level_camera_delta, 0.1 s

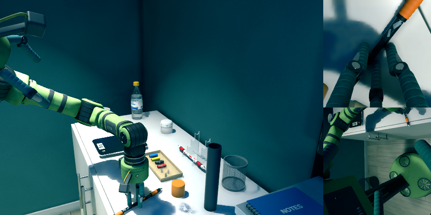R -233 124 459, 22 68 70, 77 32 -55, 102. L -80 560 716, 0 100 0, -97 0 -25, 27. Camera 1355, 0 33 95, 100 0 0

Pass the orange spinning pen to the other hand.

R503508506500502500495 L500489499500500500504
